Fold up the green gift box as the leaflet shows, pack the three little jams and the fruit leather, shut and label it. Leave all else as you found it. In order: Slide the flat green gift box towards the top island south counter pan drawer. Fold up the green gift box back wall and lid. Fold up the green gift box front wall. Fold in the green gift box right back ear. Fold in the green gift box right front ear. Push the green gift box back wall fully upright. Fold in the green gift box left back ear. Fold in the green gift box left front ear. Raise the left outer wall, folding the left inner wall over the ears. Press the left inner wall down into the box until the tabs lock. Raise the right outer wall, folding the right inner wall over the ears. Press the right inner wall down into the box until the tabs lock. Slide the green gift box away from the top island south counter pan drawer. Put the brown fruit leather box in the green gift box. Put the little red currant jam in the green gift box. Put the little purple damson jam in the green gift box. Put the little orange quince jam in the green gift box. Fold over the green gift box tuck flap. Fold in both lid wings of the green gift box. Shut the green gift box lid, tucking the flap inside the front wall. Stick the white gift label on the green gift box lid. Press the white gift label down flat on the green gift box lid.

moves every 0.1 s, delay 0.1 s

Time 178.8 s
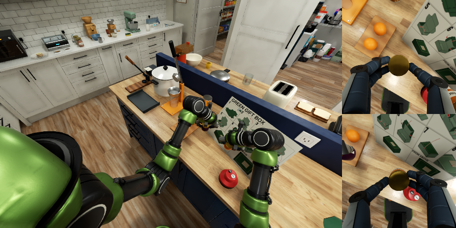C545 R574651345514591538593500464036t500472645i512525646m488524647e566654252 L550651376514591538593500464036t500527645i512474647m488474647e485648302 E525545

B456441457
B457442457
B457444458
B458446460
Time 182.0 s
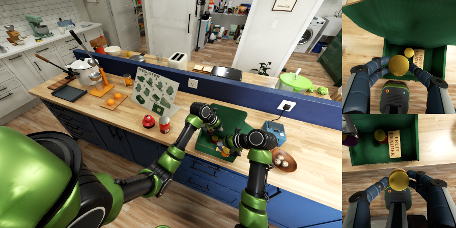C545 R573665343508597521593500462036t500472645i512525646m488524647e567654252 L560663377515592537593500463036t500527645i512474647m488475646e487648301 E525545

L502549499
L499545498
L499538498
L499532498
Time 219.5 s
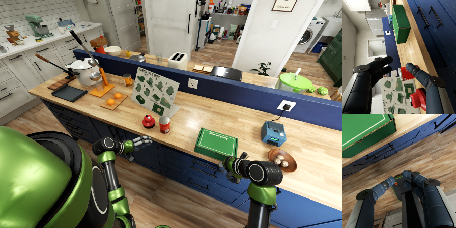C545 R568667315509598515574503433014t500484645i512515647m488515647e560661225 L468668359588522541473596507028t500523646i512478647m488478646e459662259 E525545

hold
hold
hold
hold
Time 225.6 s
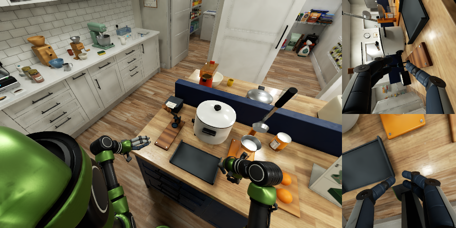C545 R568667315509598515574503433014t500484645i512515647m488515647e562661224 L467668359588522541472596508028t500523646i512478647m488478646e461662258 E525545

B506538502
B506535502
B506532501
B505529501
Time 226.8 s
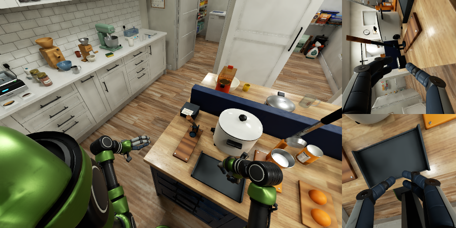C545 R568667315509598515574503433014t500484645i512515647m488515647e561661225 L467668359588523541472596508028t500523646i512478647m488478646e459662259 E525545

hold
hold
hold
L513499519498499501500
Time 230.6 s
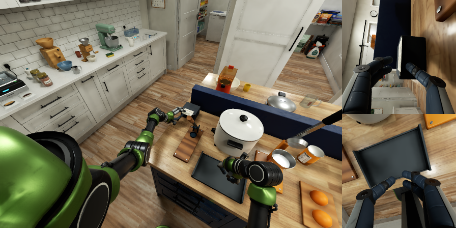C545 R568667315509598515574503433014t500484645i512515647m488515647e560661225 L522683434586507550494600496028t500523646i512478647m488478646e465637324 E525545

Lt500495500i500506500m500505500
Lt500495500m500505500
Lt500495500i500506500m500505500
Lt500495500i500506500m500505500
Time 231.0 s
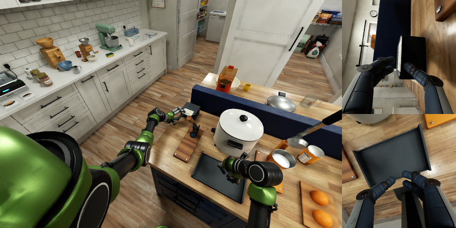C545 R568667315509598515574503433014t500484645i512515647m488515647e560661225 L522683434586507550494600496018t500518646i512484647m488482646e465637324 E525545

Lt500495500i500506500m500505500
Lt500495500i500506500m500505500
Lt500495500i500506500m500505500
Lt500495500i500506500m500505500
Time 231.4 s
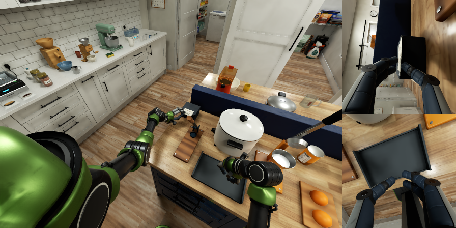C545 R568667315509598515574503433014t500484645i512515647m488515647e560661225 L522683434586507550494600496006t500512646i512491647m488488647e465637324 E525545

Lt500495500m500505500
Lt500495500i500502499m500505500
Lt500496498i500505498m500503499
Lt500487493i500513494m500509495
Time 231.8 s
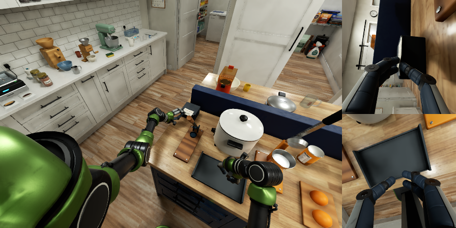C545 R568667315509598515574503433014t500484645i512515647m488515647e560661225 L522683434586507550494600496000t500508646i512493648m488492647e465637324 E525545

Lt500479487i500520490m500516491
Lt500476486i500521489m500517491
Lt500477486m500517491
Lt500478487
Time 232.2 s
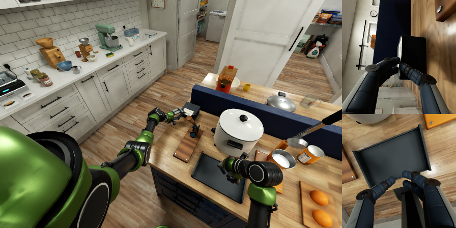C545 R568667315509598515574503433014t500484645i512515647m488515647e560661225 L522683434586507550494600496000t500506644i512495647m488494646e465637324 E525545

L500498498
L500496498499499502500
L502494498498500504500
L503491499497500506500
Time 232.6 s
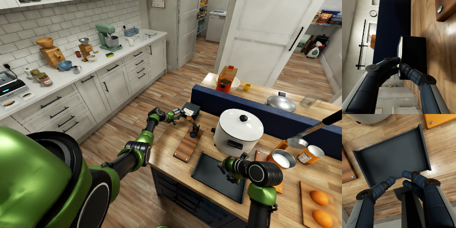C545 R568667314509598515574503433014t500484645i512515647m488515647e560661224 L522683434586509550493600495000t500506644i512496647m488494646e465638324 E525545

L504488499497500507500
L505485499496500507500
L506483500496500508500
L507480500495500509500
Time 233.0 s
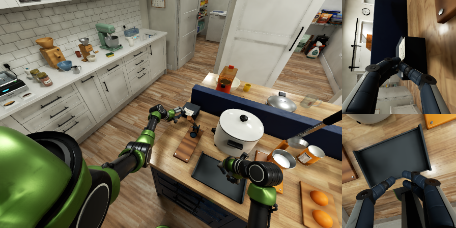C545 R568667314509598515574503433014t500484645i512515647m488515647e560661224 L523681434585518550484598490000t500507644i512496647m488494646e466638323 E525545

L507476499494500511500
L505474498493500513500
L503481498493500512500
hold
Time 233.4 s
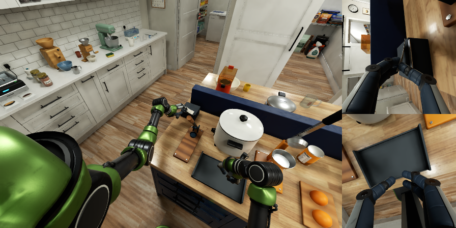C545 R568667315509598515574503433014t500484645i512515647m488515647e560661225 L525673435581532548472595484000t500506644i512496647m488494646e469636325 E525545

hold
Lt500479488i500521488m500517491
hold
hold
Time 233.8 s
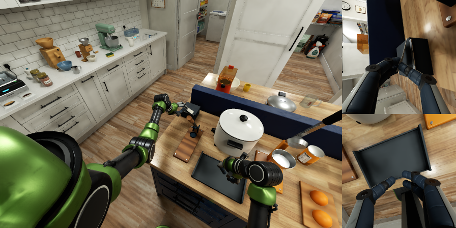C545 R568667314509598515574503433014t500484645i512515647m488515647e560661224 L525672435580538547468593481000t500506644i512496647m488494646e470634326 E525545

hold
hold
L500490499
L499481499
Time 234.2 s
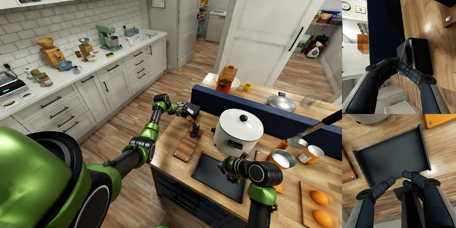C545 R568667315509598515574503433014t500484645i512515647m488515647e560661225 L525672435580538547468593481000t500506644i512496647m488494646e470634327 E525545

L494470496
L487466491
L475468482501499500500
L464475472501497500500
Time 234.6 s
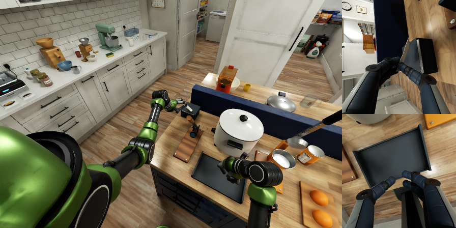C545 R568667314509598515574503433014t500484645i512515647m488515647e560661224 L523663433580538547468593481000t500506644i512496647m488494646e469635326 E525545

L454483461502495500500
L449489454503493499500
L447492448503492499500
L447494446503492499500
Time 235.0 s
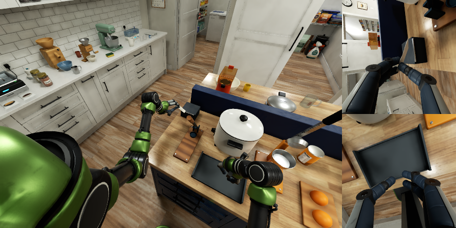C545 R568667314509598515574503433014t500484645i512515647m488515647e560661225 L508657421576536553469593481000t500506644i512496647m488494646e463645315 E525545

L449496444503493500500t500480489i500521487
L450497443503493500500
L451497442503493500500
L452498441502493499500
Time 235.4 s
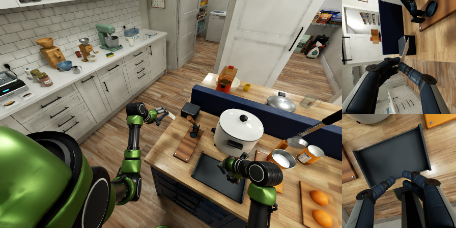C545 R568667315509598515574503433014t500484645i512515647m488515647e560661225 L490656403571535561471594481000t500506644i512496647m488494646e457655296 E525545

L454498439502494499500
L455499438502494499500
L456499438503494500500
L457499437502495500500
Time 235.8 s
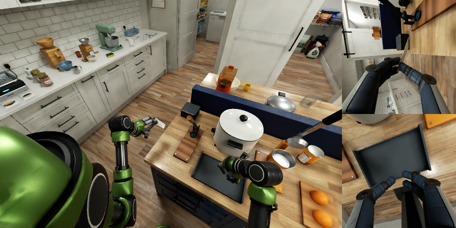C545 R568667315509598515574503433014t500484645i512515647m488515647e560661225 L474655383566533567473594481000t500506644i512496647m488494646e455661276 E525545

L457499437502495500500
L461499440502495500500
L473500457
L486500477
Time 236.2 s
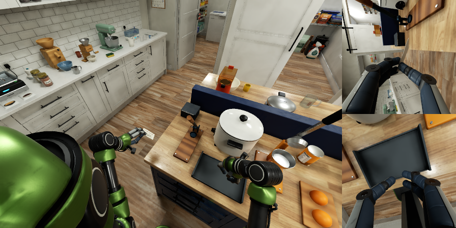C545 R568667315509598515574503433014t500484645i512515647m488515647e560661225 L461655362562531572474595482000t500506644i512496647m488494646e460661257 E525545

hold
L499500498
hold
hold
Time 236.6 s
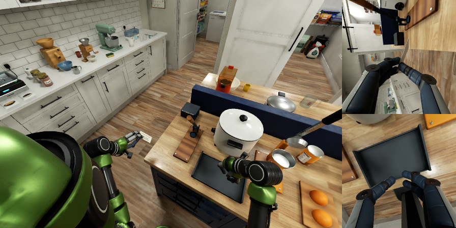C545 R568667315509598515574503433014t500484645i512515647m488515647e560661225 L458655359561531573474595482000t500506644i512496647m488494646e462661253 E525545

hold
B500497500
B499493499
B498488498
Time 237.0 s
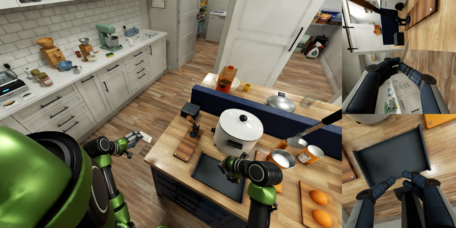C545 R568667315509598515574503433014t500484645i512515647m488515647e560661225 L459655359561531573474595482000t500506644i512496647m488494646e462661253 E525545

B498485498
B498481498
B497477497
B496474496
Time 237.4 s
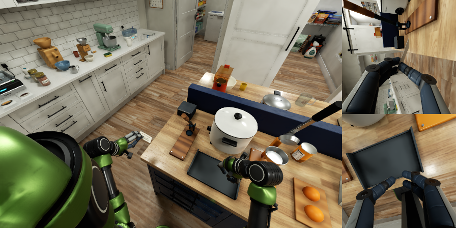C545 R568667315509598515574503433014t500484645i512515647m488515647e559661226 L459655359562531573474595482000t500506644i512496647m488494646e461661253 E525545

B496471496
B496467496
B495463496
B495460495
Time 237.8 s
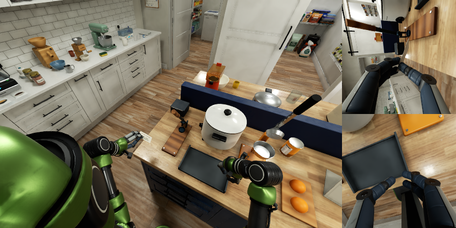C545 R568667315509598515574503433014t500484645i512515647m488515647e559661226 L459655359562531573474595482000t500506644i512496647m488494646e461661253 E525545

B495457494
B494454494
Lt500481490i500522487m500518491 B493451494
B493448493
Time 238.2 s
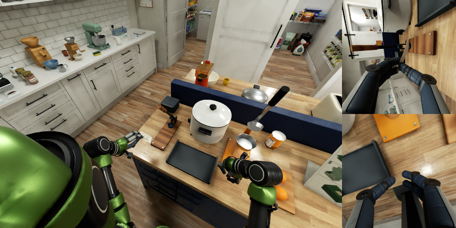C545 R568667315509598515574503433014t500484645i512515647m488515647e558661227 L459655359561531573474595482000t500506644i512496647m488494646e460661254 E525545

L500499498 B493445493
B492443493
B492440492
B492438491
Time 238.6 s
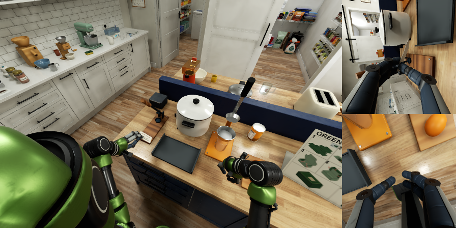C545 R568667315509598515574503433014t500484645i512515647m488515647e558661227 L458655359561531573474595482000t500506644i512496647m488494646e459661254 E525545

B492436491
B491434492
B491432492
B490431491
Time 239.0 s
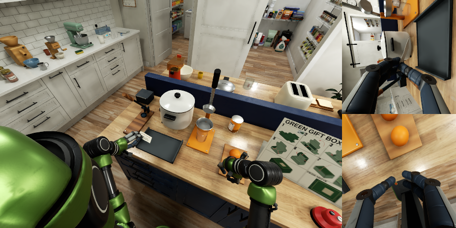C545 R568667315509598515574503433014t500484645i512515647m488515647e557661227 L458655359561531573474595482000t500506644i512496647m488494646e459661254 E525545

B490429490
B490428490
B490427491
B490426491
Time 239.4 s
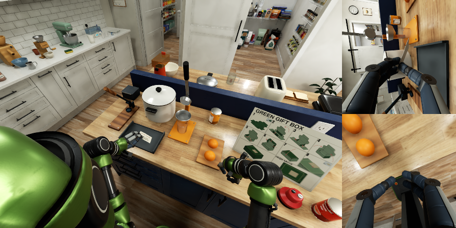C545 R568667315509598515574503433014t500484645i512515647m488515647e557661228 L458655359561531573474595482000t500506644i512496647m488494646e459661255 E525545

B490425490
B490425490
B490425490
B490425490
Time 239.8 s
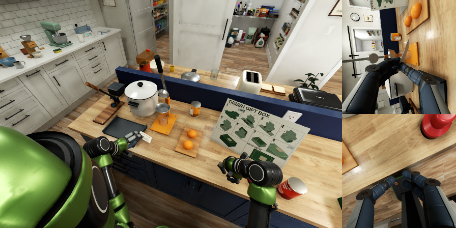C545 R568667315509598515574503433014t500484645i512515647m488515647e557661228 L458655359561531573474595482000t500506644i512496647m488494646e458661255 E525545

B490424490
B490425490
B490425491
B490426491
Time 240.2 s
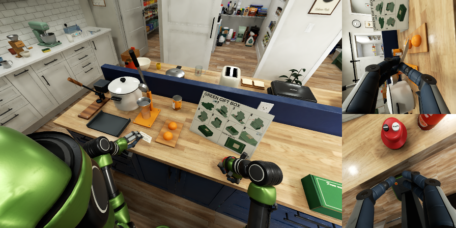C545 R568667315509598515574503433014t500484645i512515647m488515647e557661228 L458655359561531573474595482000t500506644i512496647m488494646e458661255 E525545

B490427490
B490428490
B490429491
B491431491
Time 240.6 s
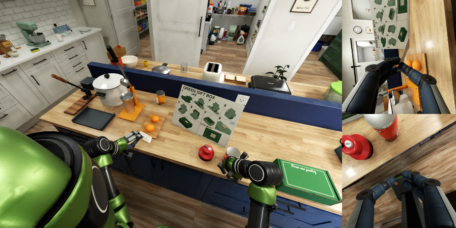C545 R568667315509598515574503433014t500484645i512515647m488515647e557661228 L458655359561531573474595482000t500506644i512496647m488494646e458661255 E525545

B491433491
B491434492
B491436492
B492438492
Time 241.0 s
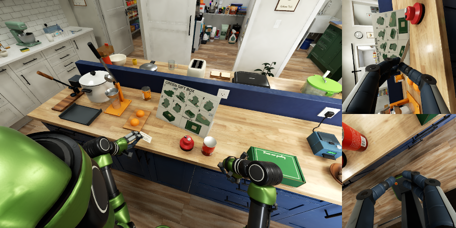C545 R568667315509598515574503433014t500484645i512515647m488515647e557661227 L458655359561531573474595482000t500506644i512496647m488494646e459661254 E525545

B492441492
B492443492
Lt500482491i500523486m500519490 B493446493
B493448494
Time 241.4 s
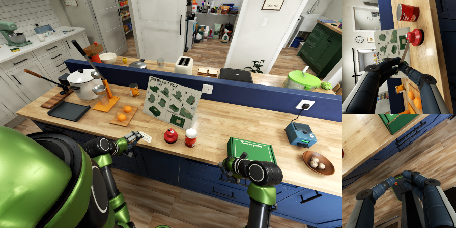C545 R568667315509598515574503433014t500484645i512515647m488515647e557661227 L458655359561531573474595482000t500506644i512496647m488494646e459661254 E525545

B494451494
B494454494
B494458494
B494461495
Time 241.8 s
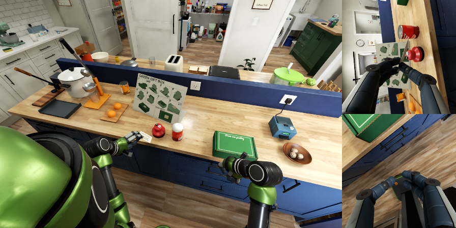C545 R568667315509598515574503433014t500484645i512515647m488515647e558661227 L458655359561531573474595482000t500507644i512496646m488494646e459661254 E525545

B495464495
B496467496
B497471496
B497474497
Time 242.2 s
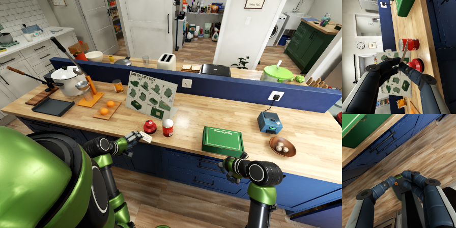C545 R568667315509598515574503433014t500484645i512515647m488515647e558661227 L458655359561531573474595482000t500507644i512496646m488494646e460661254 E525545

B497478497
B497482497
B498486498
B499489499
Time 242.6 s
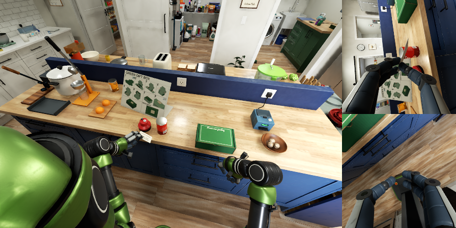C545 R568667315509598515574504433014t500484645i512515647m488515647e559661226 L458655359561531573474595482000t500507644i512496646m488494646e461661253 E525545

B499493499
hold
hold
hold
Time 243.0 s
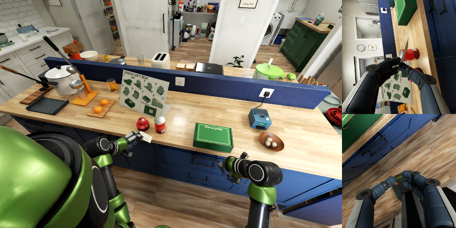C545 R568667315509598515574503433014t500484645i512515647m488515647e560661226 L458655359561531573474595482000t500507644i512496646m488494646e461661253 E525545

R507499523500498500500 L523500504499500500500
R517499546500497500500 L548500508497500501500
R526499565500496500500 L568501512496500502500
R528500570500495500500 L573501514496500502500
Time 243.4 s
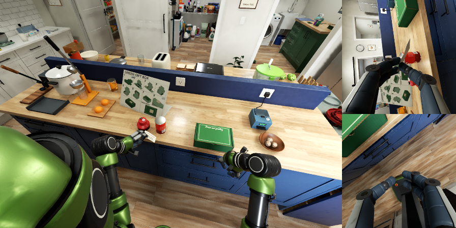C545 R571667325509598515575503434014t500484645i512515647m488515647e562660232 L468655361561533572473594480000t500507644i512496646m488494646e462661252 E525545

R527499571501495500500 L574501514496500502500
R526498571501495500500 L573501513496500502500
R526497570501495500500 L573500512496500502500
R526498570501495500500 L573500512496499502500
